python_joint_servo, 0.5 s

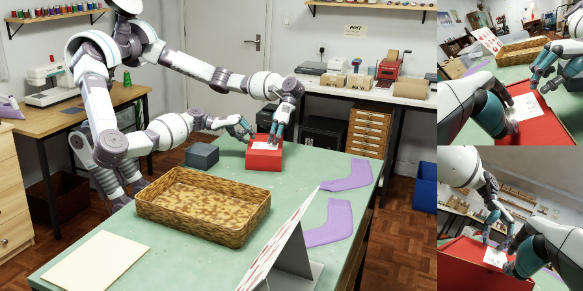R joints 66 44 -73 120 -23 -66 91, 729 -66 115, 68 14 -72, 73 -4 68, 6, tips 22 39 154, 24 77 155, 9 54 93. L joints 84 15 -50 55 90 -85 -43, 824 -12 106, -29 -9 -95, -20 98 -3, 34, tips 22 -31 153, 30 -85 155, 6 -85 154. Torso joints 499. Base. Camera 1153 -1726 843, -29 86 -41, 95 32 0
right.servo_j([1.150, 0.775, -1.266, 2.103, -0.393, -1.152, 1.590])
right.gripper.move(0.006)
right.move_thumb(0.022, 0.039, 0.154)
right.move_index(0.024, 0.077, 0.155)
right.move_middle(0.009, 0.054, 0.093)
left.servo_j([1.469, 0.257, -0.872, 0.962, 1.569, -1.476, -0.759])
left.gripper.move(0.034)
left.move_thumb(0.022, -0.031, 0.153)
left.move_index(0.030, -0.085, 0.155)
left.move_middle(0.006, -0.085, 0.154)
torso.move(0.499)
base.move(0.000, 0.000, 0.000)

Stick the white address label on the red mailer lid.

right.servo_j([1.419, 1.043, -1.363, 2.086, 0.129, -0.720, 1.275])
right.move_thumb(0.022, 0.038, 0.154)
left.servo_j([1.451, 0.351, -0.985, 1.299, 1.342, -1.387, -0.595])
left.move_middle(0.005, -0.085, 0.155)
